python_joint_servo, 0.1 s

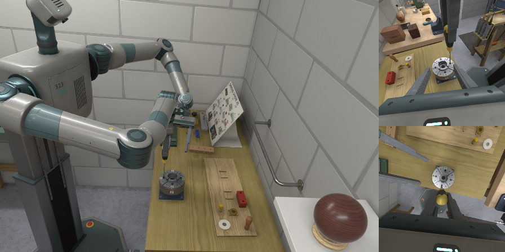R joints 81 -5 -92 97 -99 90 76, 449 170 250, 0 0 -100, 46 -89 0, 31. L joints 75 77 -110 115 -45 29 -84, 467 277 198, 18 -77 -61, -98 -22 0, 75. Torso joints 915. Camera 843 -751 1043, -25 80 -54, 93 35 8
right.servo_j([1.416, -0.091, -1.601, 1.701, -1.729, 1.575, 1.319])
right.gripper.move(0.031)
left.servo_j([1.305, 1.339, -1.925, 2.001, -0.793, 0.498, -1.458])
left.gripper.move(0.075)
torso.move(0.915)

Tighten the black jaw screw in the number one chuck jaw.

right.servo_j([1.382, -0.087, -1.575, 1.703, -1.757, 1.608, 1.905])
right.gripper.move(0.021)
left.servo_j([1.306, 1.339, -1.925, 2.001, -0.793, 0.499, -1.458])
